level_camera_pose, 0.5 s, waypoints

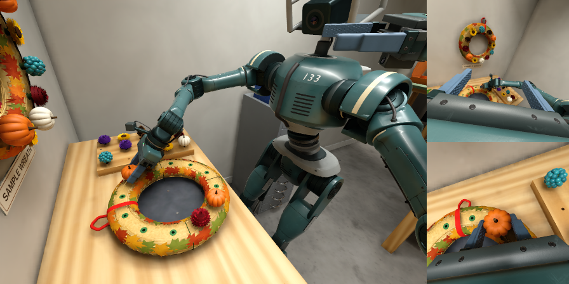R -240 415 479, -60 77 -24, -37 0 93, 52. L 199 3 356, -95 7 30, 29 -12 95, 110. Base. Camera 473, 3 51 86, 100 -5 0
R440604370440577476463500593052 L550501339405507530529488595110 B500500500

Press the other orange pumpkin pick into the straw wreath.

R440604370440577476463500593042
